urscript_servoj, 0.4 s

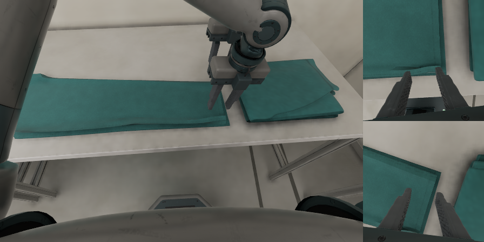R joints 111 34 -112 101 -68 76 54, 591 -160 93, -8 9 -99, 9 -99 -10, 48. L joints 117 -8 -107 103 110 -72 107, 435 -139 93, 7 10 -99, 6 -99 -9, 48. Torso joints 581. Base. Head -3 57. Camera 125 -5 493, 54 -3 -84, -5 -100 0
servoj([1.9300, 0.6010, -1.9494, 1.7568, -1.1908, 1.3188, 0.9458]) # right
rq_move(159) # right
servoj([2.0379, -0.1402, -1.8603, 1.8022, 1.9231, -1.2611, 1.8597]) # left
rq_move(160) # left
set_torso([0.581])
set_base([0.000, 0.000, 0.0000])
set_head([-0.0492, 0.9992])

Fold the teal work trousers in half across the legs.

servoj([1.9257, 0.5925, -1.9567, 1.7464, -1.1882, 1.3019, 1.0285]) # right
servoj([2.0333, -0.1829, -1.8599, 1.7629, 1.9254, -1.2597, 1.8075]) # left
set_base([0.000, 0.000, 0.0002])
set_head([-0.0521, 0.9987])
